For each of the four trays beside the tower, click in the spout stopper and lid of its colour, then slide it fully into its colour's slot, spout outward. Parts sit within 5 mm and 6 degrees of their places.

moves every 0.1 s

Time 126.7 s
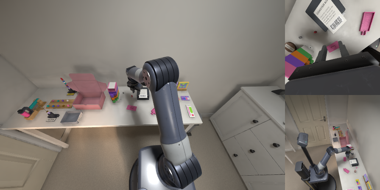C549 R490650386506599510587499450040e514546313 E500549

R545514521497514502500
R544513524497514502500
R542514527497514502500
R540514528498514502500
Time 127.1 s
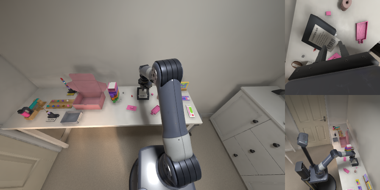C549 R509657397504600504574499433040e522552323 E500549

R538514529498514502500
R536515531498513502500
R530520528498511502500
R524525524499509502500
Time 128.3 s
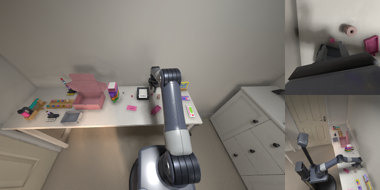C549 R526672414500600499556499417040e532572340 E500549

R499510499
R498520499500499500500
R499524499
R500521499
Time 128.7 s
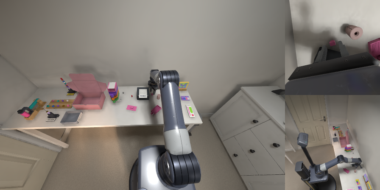C549 R526681414500600499557499418040e532576342 E500549

R500516499
R500511499
R501505500
hold
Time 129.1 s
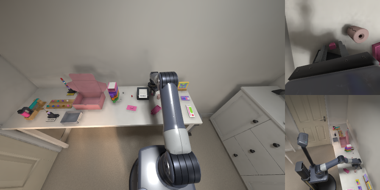C549 R526685414500600499557499418040e531579343 E500549

hold
R500499499500500500460
hold
hold
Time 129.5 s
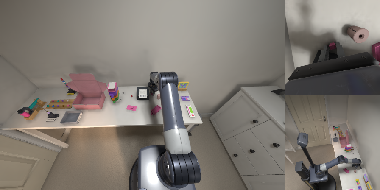C549 R526685414500600499557499418021e531579343 E500549

hold
hold
hold
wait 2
R501486498
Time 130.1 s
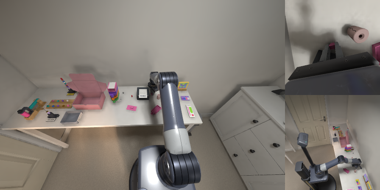C549 R526685414500600499557499418019e531579343 E500549

R501473495
R503463484501498500500
R505463472500497500500
R507468460500496500500
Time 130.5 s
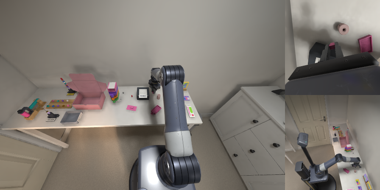C549 R527669406500600500559500419019e532566336 E500549

R508481451499495500500
R509493446499494500500
R509505447499494500500
R508512450500495500500
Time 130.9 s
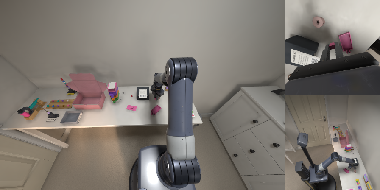C549 R531668383500600499566499425019e534550324 E500549

R507514453500495500500
R506513464500496500500
R504511476
R502506488499499500500
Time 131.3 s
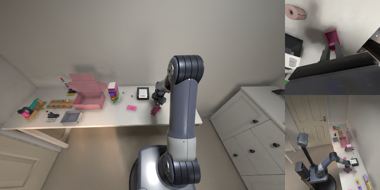C549 R533673369500600499570500428019e535546319 E500549

hold
R501499499500500500500
hold
R499500498
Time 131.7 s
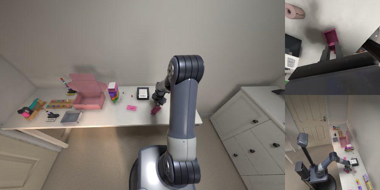C549 R533673369500600499570499428019e535546319 E500549

R493501493
R486503486
R480506480500499500500
R478509478
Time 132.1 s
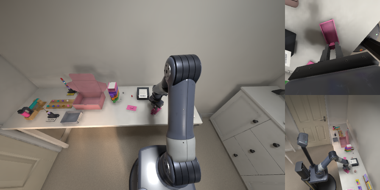C549 R526676362500600499570499429019e532545317 E500549

R484511483
R492512490
R497512495
R499511499
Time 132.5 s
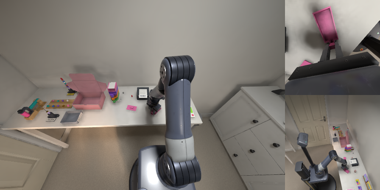C549 R522681358500600499570499429019e529546319 E500549

R500510500
R501510499
R501507499
hold
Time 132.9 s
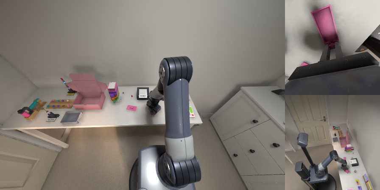C549 R522683358500600499570500429019e528548321 E500549

hold
R501505500
R501508500
R501511500
R501513500
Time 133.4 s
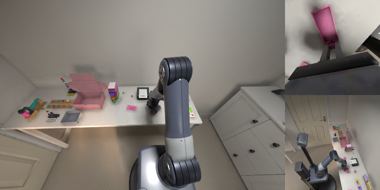C549 R522683359500600499570500429019e528549322 E500549

R501515500
R501516500
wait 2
R501517500
R501518500
hold
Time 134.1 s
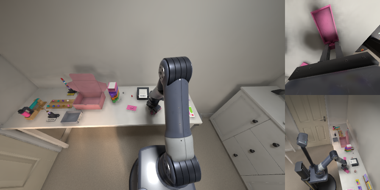C549 R522684359500600500570500429019e528549322 E500549

R501518500
R501519500
hold
hold
R501509499
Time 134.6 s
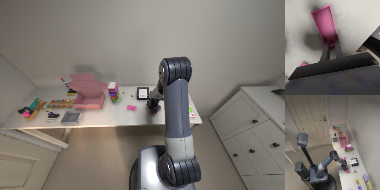C549 R522684359500600500570500429019e528549323 E500549

R501501499
R501499499
R501499499500500500521
hold
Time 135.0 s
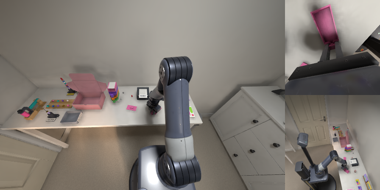C549 R522683358500600499570499429024e528548321 E500549

R500499500
hold
hold
hold
R501499499
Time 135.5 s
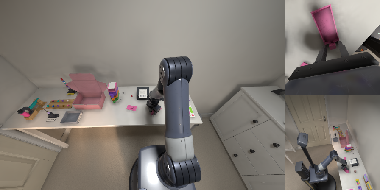C549 R522683358500600499570499429040e528548321 E500549

R501496499
R501492499
R501490500
R500491500
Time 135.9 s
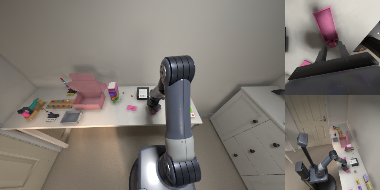C549 R522680358500600499570499429040e529547319 E500549

R500495499
hold
hold
R501500500500500500460
hold
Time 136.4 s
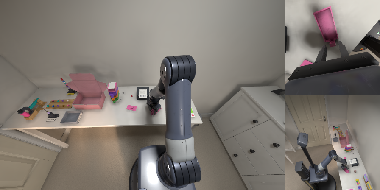C549 R522679358500600499570499429038e529546318 E500549

hold
hold
hold
hold
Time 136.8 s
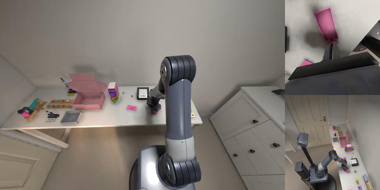C549 R522679358500600499570499429002e529546318 E500549

hold
hold
R500500499
R500503499
R500505499
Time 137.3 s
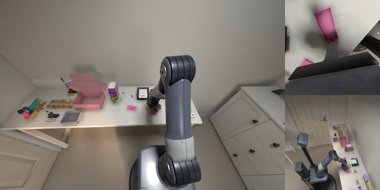C549 R522680358500600499570499429000e529546319 E500549

R501507499
R501509499
R501512499
R501515499
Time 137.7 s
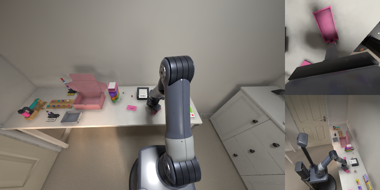C549 R522681359500600500570500429000e528547320 E500549

R501516499
hold
hold
R501506499
R500497499499500500540
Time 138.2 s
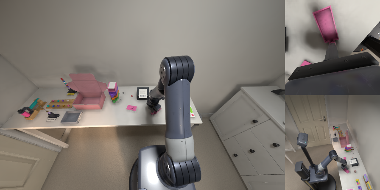C549 R522681359500600499570500429000e528547320 E500549

R498486500500502500500
R492477502501505500500
R477481507500514500500
R462489512500523500500
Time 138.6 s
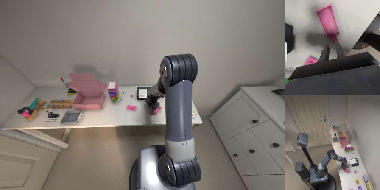C549 R517674360500600499563499422028e526544315 E500549

R454495514500529500500
R453498514500530500500
R452500515500530501500
R452500515500530501500
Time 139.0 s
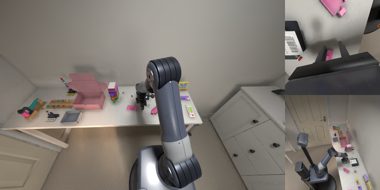C549 R496673367501600499522499403040e516548317 E500549

R455500513500528501500
R459500512500526500500
R468500509501521500500
R478500506501515501500
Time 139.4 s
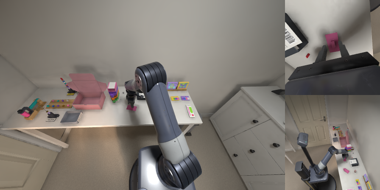C549 R479673372501600499484499401040e507554319 E500549

R490500503
R498500501500502500500
hold
R501499499
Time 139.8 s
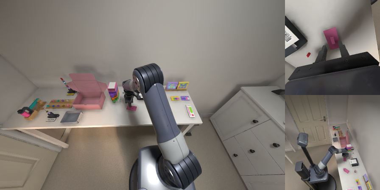C549 R476674373501600499477500403040e505555320 E500549

R501501499
R501509499500500501500
R501518499
R501522499
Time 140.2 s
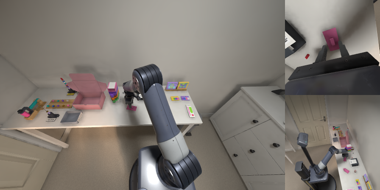C549 R476679373500600499477499403040e504559323 E500549

R501521499
R501516499
R501511499
R501505499
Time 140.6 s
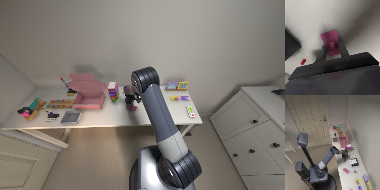C549 R476686373500600499477499403040e503562325 E500549

hold
hold
R501499500500500500460
hold
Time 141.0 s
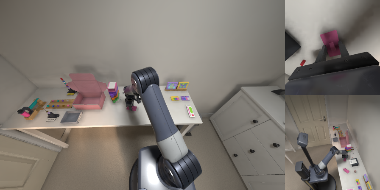C549 R476686373500600499477499403036e502562325 E500549

hold
hold
hold
hold
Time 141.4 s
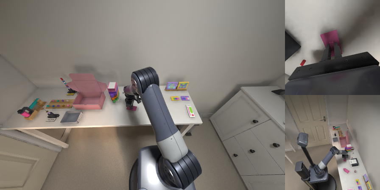C549 R476686373500600499477499403013e503562325 E500549

hold
hold
R503486497
R507474494
R520470486
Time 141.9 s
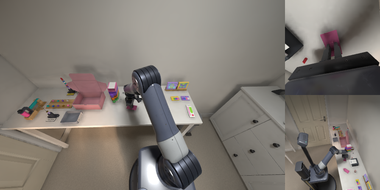C549 R477680372500600499477499403013e504558322 E500549

R533473477
R543478475500499500500
R548486477500498500500
R552493482500493500500
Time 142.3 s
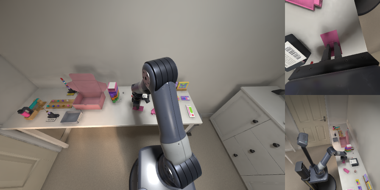C549 R494671362500600500479500402013e515546314 E500549

R554496487500486500500
R553498493500477499500
R552499499500469499500
R550500506500466499500
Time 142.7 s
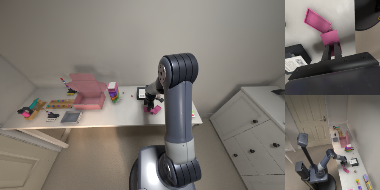C549 R517670359499600499512499401013e527541312 E500549

R547501510500465499500
R544501514500466499500
R541502516500469500500
R532505515500476500500
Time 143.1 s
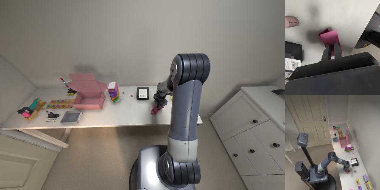C549 R536671365499600499559499419013e537543315 E500549

R521507511501483500500
R510505506501491499500
hold
R500500499500500500500
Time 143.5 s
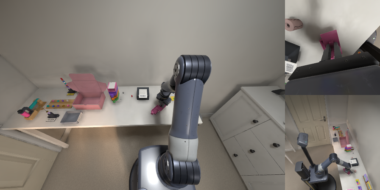C549 R542673368500600499571500429013e540545318 E500549

hold
hold
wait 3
R499499499
hold
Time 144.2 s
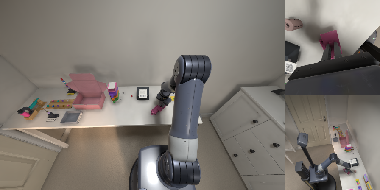C549 R542673368500600499571500429013e540545318 E500549

hold
hold
R489503499
R478508499
